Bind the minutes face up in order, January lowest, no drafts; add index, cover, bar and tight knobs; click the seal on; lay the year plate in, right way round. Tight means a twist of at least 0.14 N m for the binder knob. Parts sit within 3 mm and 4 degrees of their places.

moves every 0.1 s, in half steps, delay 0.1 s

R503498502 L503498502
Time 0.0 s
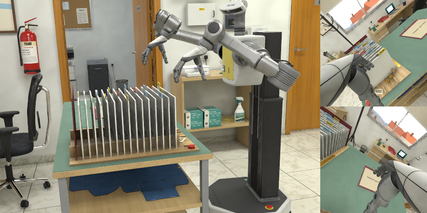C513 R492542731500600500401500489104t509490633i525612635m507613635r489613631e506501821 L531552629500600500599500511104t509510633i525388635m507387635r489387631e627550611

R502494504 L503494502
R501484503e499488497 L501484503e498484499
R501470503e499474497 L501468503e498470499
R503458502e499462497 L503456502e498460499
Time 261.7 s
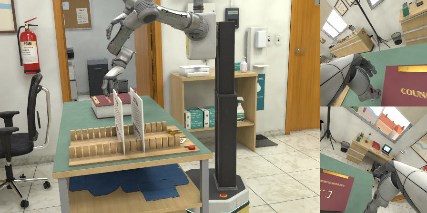C513 R434508797500600500400500504104t509490633i525612635m507613635r489613631e463466883 L432581714499600500556500583041t514479634i526421635m507422635r489457571e486474684

L576506414498450499500t500498500i500503500
L576504414498450499500t500498500
L576502416499452497500
L577502415499452497500t500499500i500501500m500501500
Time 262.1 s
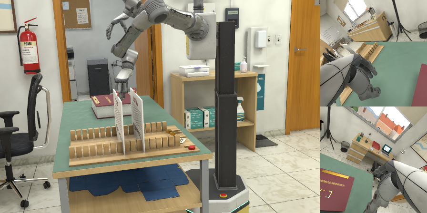C513 R434508797500600500400500504104t509490633i525612635m507613635r489613631e463466883 L448583695499600500522500597035t514476634i526425635m507425635r489457571e498475675

L576502414498452499500t500495499i500504499m500503499r500499498
L576502414498452499500t500499500i500499500m500499500r500500501e554496474
L574502415498452499500t500498500i500501500m500501500r500500501e551496479
L574504415498452499500t500501501i500498501m500498501e550500480
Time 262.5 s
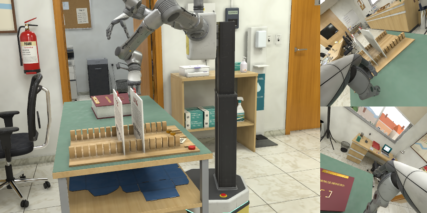C513 R435508797500600500400500504104t509490633i525612635m507613635r489613631e463466883 L464584676499600500486500599031t515473633i526426635m507426635r489457571e511475667

L574506415498452499500
L576508416500452500500i500499500
L576508416500452500500
L574510415499452497500
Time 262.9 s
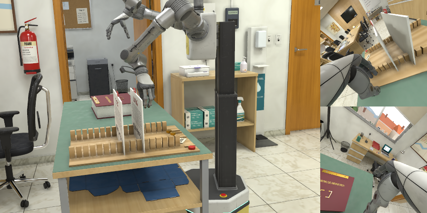C513 R435508797500600500400500504104t509490633i525612635m507613635r489613631e463466883 L480586658500600500452500588033t515474634i526425636m507425635r489457572e524474663

L573512417498452499500
L573512417500454500500
L575512418500454500500
L574514420498454499500
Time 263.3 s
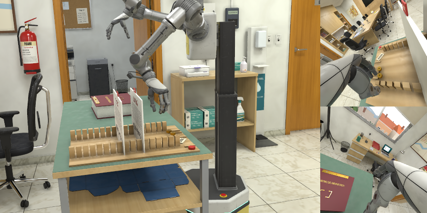C513 R434508797500600500400500504104t509490633i525612635m507613635r489613631e463466883 L496589639500600500424500565033t515474634i526425635m507425635r489457572e533475661

L569516423498456499500
L553524439500466500500
L537532460499478502500
L520532482499488502500
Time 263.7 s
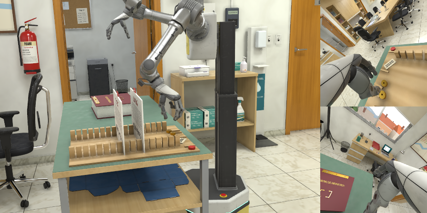C513 R435508797500600500400500504104t509490633i525612635m507613635r489613631e463466883 L509594624501600500408501540033t515474634i526425635m507425635r489457572e535477660

L508526496
L503514502
hold
hold
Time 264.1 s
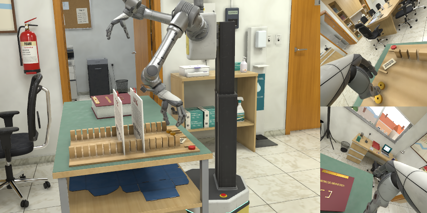C513 R434508797500600500400500504104t509490633i525612635m507613635r489613631e463466883 L510599622500600500407500537033t515474634i526425635m507425635r489457572e531481660

L502518501
L502538501500502500500
L499542502
L499536502
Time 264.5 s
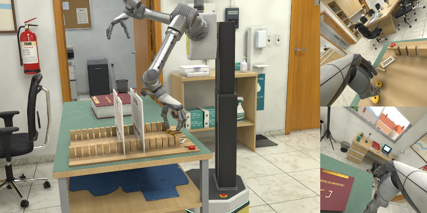C513 R435508797500600500400500504104t509490633i525612635m507613635r489613631e463466883 L510605622501600500407500538033t515474634i526425635m507425635r489457572e529484660

L503524502
L505512503
L503504502
hold
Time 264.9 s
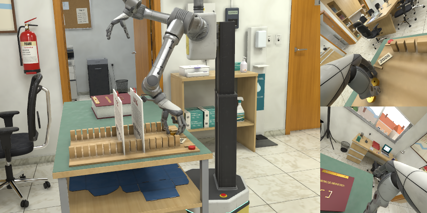C513 R435508797500600500400500504104t509490633i525612635m507613635r489613631e463466883 L510610622501600500407500538033t515474634i526425635m507425635r489457572e526488660

L501498503
Lt500498500i500502500m500502500
Lt501495500i500505500m500505500
Lm500505500
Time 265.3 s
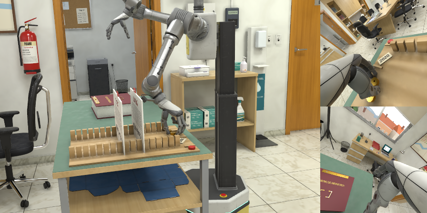C513 R434508797500600500400500504104t509490633i525612635m507613635r489613631e463466883 L510610622500600500407500538031t515473634i526426635m507426636r489457572e526489660

Lt501495500i500505500m500505500
Lt501496500i500505500m500505500
Lt501496500i500505500m500505500
Lt500498500i500505500m500506500
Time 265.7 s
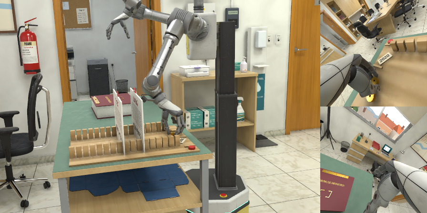C513 R435508797500600500400500504104t509490633i525612635m507613635r489613631e463466883 L510610622500600500407500538020t515468634i526432636m507432636r489457572e526489660

Lt500496499i500502499m500502499
Lt501487496i499505498m500505497r500500498
Lt502479493i498507497m500508495r500500497
Lt502477493i498509497m500510496r500500497
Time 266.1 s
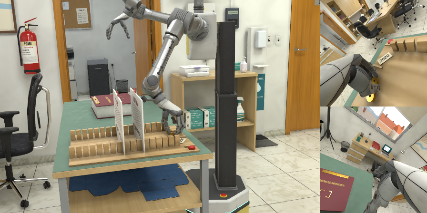C513 R435508797500600500400500504104t509490633i525612635m507613635r489613631e463466883 L510610622500600500407500538017t516467634i526434635m507434635r489457571e526489660

Lt502479493i498510497r500500497
Lt502480493r500500497
Lt502480493i498511496m499510495r500500497
Lt501480493r500500497
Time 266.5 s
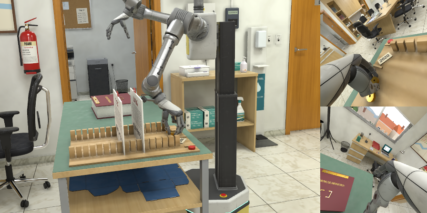C513 R435508797500600500400500504104t509490633i525612635m507613635r489613631e463466883 L510610622500600500407500538016t516466634i525433635m507433635r489457567e526489660

L503492502t501481493r500499497
L503462502t501480494m500510496r500499497
L501430506t501480493r500499497
L500412517500506500500t501480493i499510497
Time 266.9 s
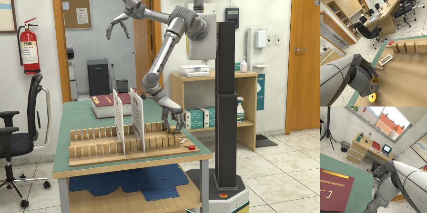C513 R434508797500600500400500504104t509490633i525612635m507613635r489613631e463466883 L510605622500600500407500538016t516466634i525434635m506434635r489456563e527486660

L499410538500514500500t501480493r500499498
L493432570500526500500t501480494
L488458596500538500500t501481494r499498499
L486470606501542498500t501481494
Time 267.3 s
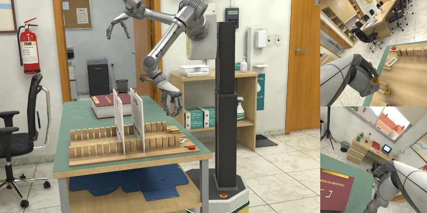C513 R435508797500600500400500504104t509490633i525612635m507613635r489613631e463466883 L509589633500600500414500551015t516465634i526435635m506434635r489455560e540474660

L485472608501542498500t501481494
L484472610500544500500t501481494
L486472609500544500500t501481494
L482474609501542498500t501481494
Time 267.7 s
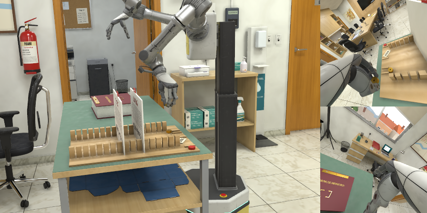C513 R434508797500600500400500504104t509490633i525612635m507613635r489613631e463466883 L505583656500600499435500576015t516465634i526435635m506434635r488453560e544471660

L476476607501542498500t501481494
L468480604501544498500t501481494
L459484603503546499500t501481494e428510509
L451486600502544501500t501481494
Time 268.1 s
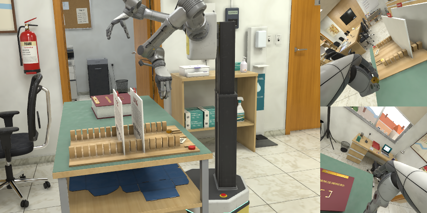C513 R435508797500600500400500504104t509490633i525612635m507613635r489613631e463466883 L499579679500600500464500593015t516465634i526435635m506434635r488453560e538472661

L445488596500544500500t501481494
L438492591500544500500t501481494
L432496587502542501500t501481494
L428498581502542501500t501481494
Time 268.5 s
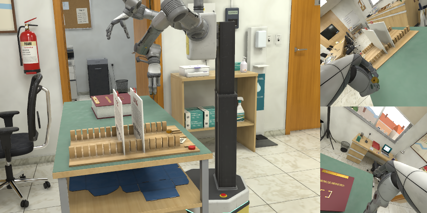C513 R434508797500600500400500504104t509490633i525612635m507613635r489613631e463466883 L485577699500600499497501600015t516465634i526435635m506434635r488453560e518475665

L421498577500544500500t500481494
L415498568500544500500t500481493e423500542
L411500563502544501500t500481493
L407500555502546501500t500481494
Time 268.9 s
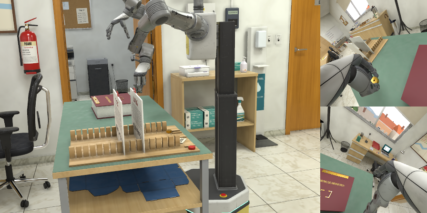C513 R434508797500600500400500504104t509490633i525612635m507613635r489613631e463466883 L467577714500600500529500596015t516465634i526435635m506434635r488453560e499477673

L403500547502546501500t500481494
L399500538501544503500t500481494
L397500531501544503500t500481494
L393500526502544501500t500481494e475496522
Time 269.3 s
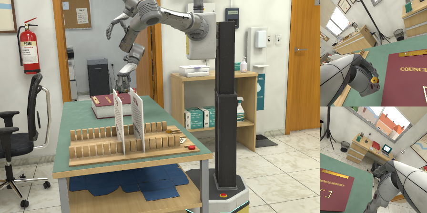C513 R435508797500600500400500504104t509490633i525612635m507613635r489613631e463466883 L445578724501600500559500580015t516465634i526435635m506434635r488453560e489477680

L393500522502542501500t500481494e477498523
L394500520502542504500t500481494e478502521
L396500521502542504500t500481494
L403506519501540503500t500481494
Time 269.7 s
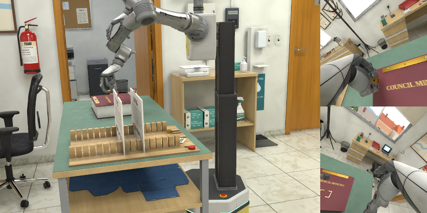C513 R434508797500600500400500504104t509490633i525612635m507613635r489613631e463467883 L421579729501600500582499557015t516465634i526435635m506434635r488453560e484477685

L419516515501534503500t500481494
L448526508502520504500t500481494
L479530503502508504500t500481494
L497522498t500481494
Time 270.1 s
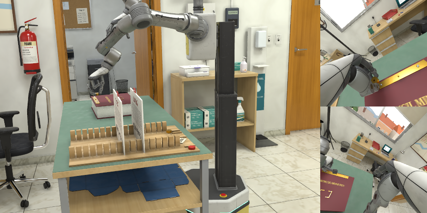C513 R434508797500600500400500504104t509490633i525612635m507613635r489613631e463466883 L406584732501600500592499539015t516465634i526435635m506434635r488453560e478480690

L502510497t500481494
Lt500481494
Lt500481494
L502498501t500481494
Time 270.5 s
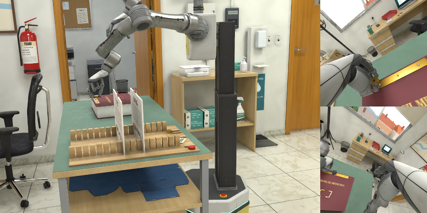C513 R435508797500600500400500504104t509490633i525612635m507613635r489613631e463466883 L406586732500600500592500539015t516465634i526435635m506434635r488453560e478483690

Lt500481494
Lt500481494
Lt500481494
L503498502t500481493
L505508503t500481493
L508516503t500481494
L508516503t500481494
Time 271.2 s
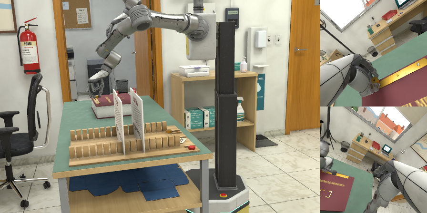C513 R435508797500600500400500504104t509490633i525612635m507613635r489613631e463466883 L406587732500600500592500539015t516465634i526435635m506434635r488453560e478483691

L505510503t500481494
L501504506t500481494
L501502506t500481494
L501500503t500481494
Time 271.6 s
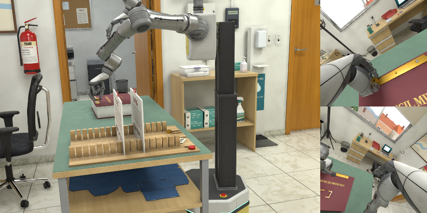C513 R434508797500600500400500504104t509490633i525612635m507613635r489613631e463466883 L407590732500600500592500539015t516465634i526435635m506434635r488453560e477485691

Lt500481494
L501498498t500481493
Lt499481493
L503498499t499481494
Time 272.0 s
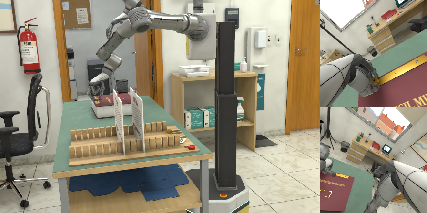C513 R435508797500600500400500504104t509490633i525612635m507613635r489613631e463466883 L406590732500600500592500539015t516465634i526435635m506434635r488453560e477486691

L506498499t499481494i497510497
Lt499481494
L506498502t499481494
Lt499481494i498511496
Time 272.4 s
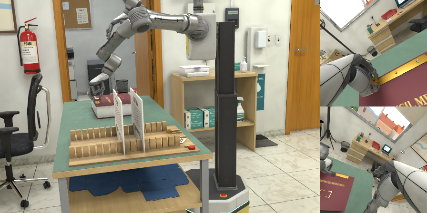C513 R434508797500600500400500504104t509490633i525612635m507613635r489613631e463466883 L407591732500600500592500539015t516465634i526435635m506434635r488453560e477486691

L505498503t499481494
L504498505t499481494
L504498505t499481493
L504498505t499481493
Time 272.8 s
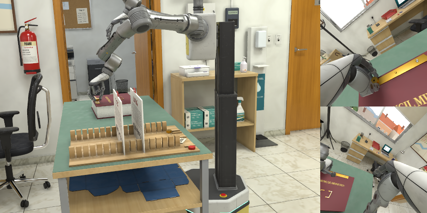C513 R434508797500600500400500504104t509490633i525612635m507613635r489613631e463466883 L407591732500600500592500539015t516465634i526435635m506433635r488453560e477486691

L501498506t499481493
L501498503t499481493
L503500499t499481494
Lt499481494
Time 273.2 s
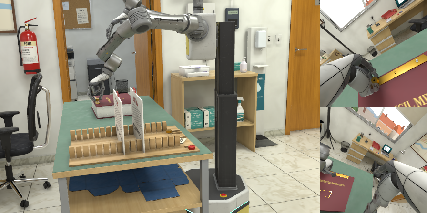C513 R435508797500600500400500504104t509490633i525612635m507613635r489613631e463466883 L407591732500600500592500539015t516465634i526435635m506434635r488453560e477486691

Lt499481494
Lt499481494
Lt499481494
L503498502t499481494
L503500502t498481493
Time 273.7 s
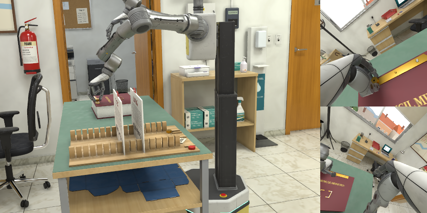C513 R434508797500600500400500504104t509490633i525612635m507613635r489613631e463466883 L407591732500600500592500539015t516466634i526435635m506434635r488453560e477486691

L503504502500508500500t498481493
L503504502500550500500t498481493
L506504502500586500500t499485495i498507497m500507497e522480479
L504502501500566500500t499495499i499502499m500502499
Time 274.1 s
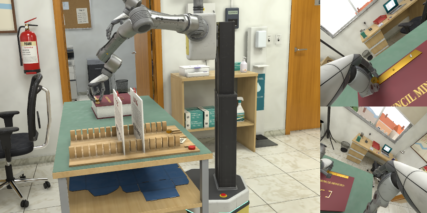C513 R435508797500600500400500504104t509490633i525612635m507613635r489613631e463466883 L407592732500600500599500516015t516465634i526435635m506434635r488453560e478486689

L504502501t500501500i500499500m500500501
L503502502m500499500
Lt500501500
Lt500501500i500499500m500499499
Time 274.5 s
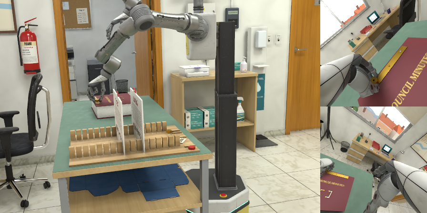C513 R434508797500600500400500504104t509490633i525612635m507613635r489613631e463466883 L407592732500600500600500496019t516467634i526433635m506432636r488453560e480483688

Lt500503500i500497500m500497500
Lt499506500i500492500m500493500r500501503
Lt499505500i500492500m501493500r501503506
Lt500502500i500495500m501497500r501503507
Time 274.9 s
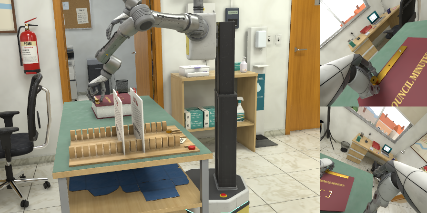C513 R435508797500600500400500504104t509490633i525612635m507613635r489613631e463466883 L407592732500600500600500496028t515472634i526428635m506427635r489454562e480483688

Li500499500r500502507
Li500501500
Lr500500503
Lr500500502
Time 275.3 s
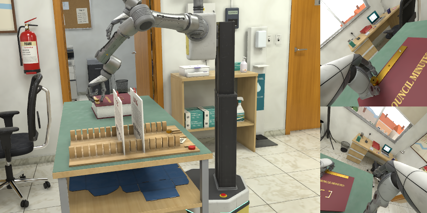C513 R434508797500600500400500504104t509490633i525612635m507613635r489613631e463466883 L407592732500600500600500496031t515472634i526426635m507426635r489457570e480483688

hold
L503498502500494500500
L503494502500456500500
L502492501500414500500
L501492503499394502500
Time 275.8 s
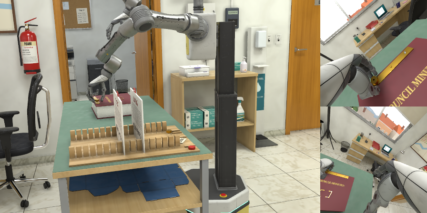C513 R435508797500600500400500504104t509490633i525612635m507613635r489613631e463466883 L407592732501600501598499518031t515472634i526426635m507426635r489457571e480484688

L499496504497390501500e446526565
L499498504497390501500
L501496503496390499500
L502496501497390498500
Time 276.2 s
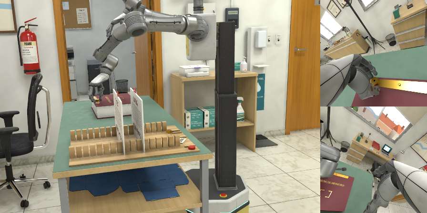C513 R434508798500600500400500504104t509490633i525612635m507613635r489613631e463467883 L406592732499600501554499584031t515472634i526426635m507426635r489457571e471490699

L503498502498390499500
L504500501498390499500
L503498502498390499500
L503498502498390499500
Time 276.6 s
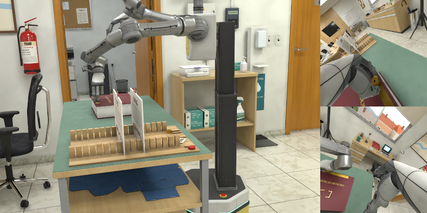C513 R435508797500600500400500504104t509490633i525612635m507613635r489613631e463466883 L406591731499600500475500597031t515472634i526426635m507426635r489457571e463499711

L503498502500392500500
L506498502500392500500
L504498501500392500500
L504498501500392500500
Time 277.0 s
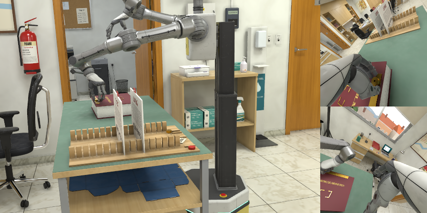C513 R434508797500600500400500504104t509490633i525612635m507613635r489613631e463466883 L406591732500600500412500547031t515472634i526426635m507426635r489457571e460510721

L506498502500392500500
L506498502500392500500
L506500502501394503500
L507500500501392503500
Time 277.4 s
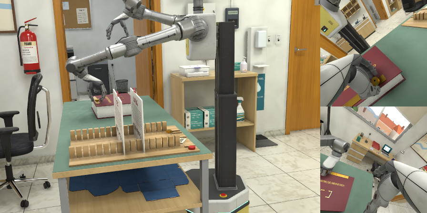C513 R434508797500600500400500504104t509490633i525612635m507613635r489613631e463466883 L406592732501600500405501468031t515472634i526426635m507426635r489457571e460519725

L508498498502392501500
L507496500502392501500
L505494503501398503500i500501500m500502500
L504492505502436504500t501496500i500504500m500505500
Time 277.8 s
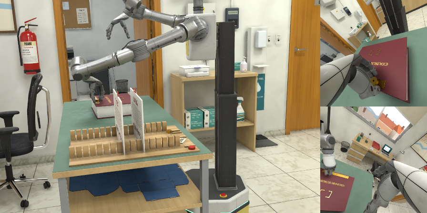C513 R435508797500600500400500504104t509490633i525612635m507613635r489613631e463466883 L407592731502600499458499409031t515472634i526426635m507426635r489457571e472524704

hold
L502498504503498502500i500504500m500505500
Lt500497500i500504500m500505500
Lt500502500i500504500m500505500
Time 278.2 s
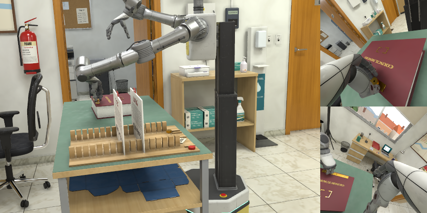C513 R434508798500600500400500504104t509490633i525612635m507613635r489613631e463467883 L407591732501600500476500403022t515469634i526430635m507431635r489457571e478525695

Li500504500m499500500
Li500504500m500499499
Li500504500
Li500505500
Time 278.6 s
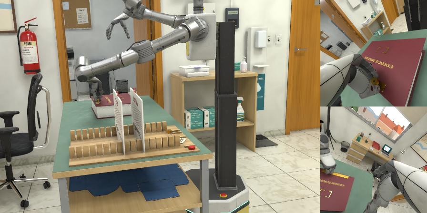C513 R435508797500600500400500504104t509490633i525612635m507613635r489613631e463466883 L407591732500600501476501403021t515471634i526435635m507431635r489457571e479525695

Li499501500
Lt500495499i499501499m500502499r500500499
Lt501491498i499503498m499504499r500500497
Lt501489497i499505498m499505498
L503498502500508500500t500495499i499504499m500503499r500500497
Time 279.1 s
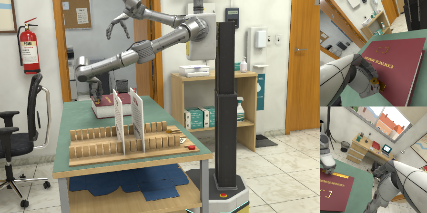C513 R435508797500600500400500504104t509490633i525612635m507613635r489613631e463466883 L407592732500600501476501403017t516468633i526436635m507432635r489457569e479525695

L502498501499546502500t500496499m500503499r500500497
L502498501499586502500t500496499r500500497
L501498503498604499500t500495499m500504499r500499497
L501496506498608499500t500494499i499505498r500499497
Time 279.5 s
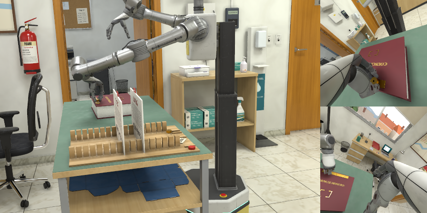C513 R435508797500600500400500504104t509490633i525612635m507613635r489613631e463466883 L407592731499600501438501422017t516467633i525436635m507432635r489457566e472524704

L502496504497610501500t500493499i499506498m500504499r500499497
L502496504497610501500t500492498r500499497
L504494505496612499500t500493498m500505498
L504494505496612499500t499493498r500499498
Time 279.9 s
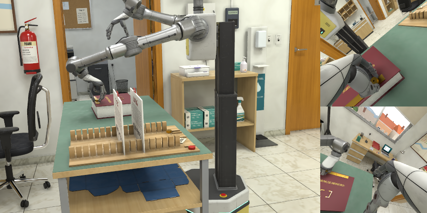C513 R435508797500600500400500504104t509490633i525612635m507613635r489613631e463466883 L406592731500600502400500492016t516467633i526436635m507432635r489455562e461519724

L504496505497610501500t499493498r500499499
L504496505497610501500t499492498r500499499
L504494505498610499500t499492498
L504496505500610500500t499492498
